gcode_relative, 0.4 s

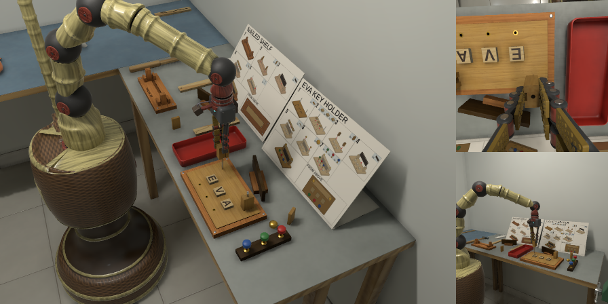R 433 -431 137, 0 0 -100, 0 100 0, 21. Base. Camera 14 -1397 1073, 30 67 -68, 91 -42 0

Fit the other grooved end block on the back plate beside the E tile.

G91 G1 X0.1 Y0.3 Z-6.2 A0.0 B0.0 C0.0 S0.0
